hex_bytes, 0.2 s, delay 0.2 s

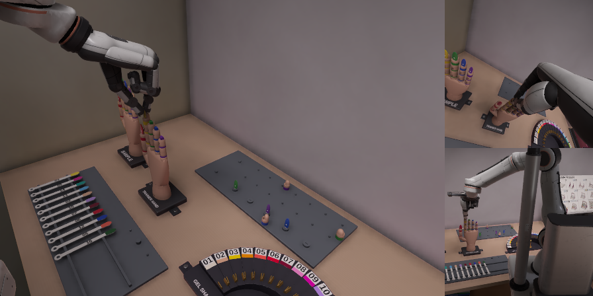R -181 286 622, 12 99 9, 83 -15 54, 0, tips 21 58 176, 23 75 178, 9 64 89, -15 61 80, -31 59 72. Base. Camera 548, 1 54 84, 100 -2 0

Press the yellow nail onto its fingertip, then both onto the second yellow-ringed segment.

8007FF808800800800FFF800800800800800800800800800800800800800800800800800800
